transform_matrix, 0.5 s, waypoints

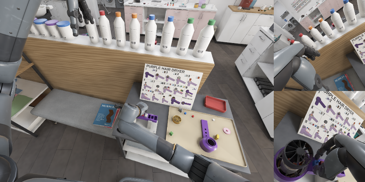R 507 29 984, 7 0 -100, 85 -52 6, 7, tips 16 30 123, 25 62 125, 6 45 63, -14 43 56. L 562 251 1471, 0 0 -100, -100 0 0, 96, tips 17 13 122, 29 -106 123, 6 -107 125, -18 -107 121. Base. Camera 128 8 1624, 66 7 -75, 10 -99 0
right matrix: 0.517 0.853 0.068 0.507 0.855 -0.518 -0.005 0.029 0.031 0.061 -0.998 0.984; gripper: 0.007; thumb: 0.016 0.030 0.123; index: 0.025 0.062 0.125; middle: 0.006 0.045 0.063; ring: -0.014 0.043 0.056
left matrix: 0.000 -1.000 -0.001 0.562 -1.000 0.000 0.000 0.251 0.000 0.001 -1.000 1.471; gripper: 0.096; thumb: 0.017 0.013 0.122; index: 0.029 -0.106 0.123; middle: 0.006 -0.107 0.125; ring: -0.018 -0.107 0.121
base: 0.000 0.000 0.000

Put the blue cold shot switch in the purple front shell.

right matrix: 0.472 0.879 0.066 0.511 0.881 -0.473 0.007 0.018 0.038 0.055 -0.998 1.021; gripper: 0.012; thumb: 0.016 0.027 0.124; index: 0.025 0.065 0.125; middle: 0.006 0.044 0.068; ring: -0.014 0.042 0.061
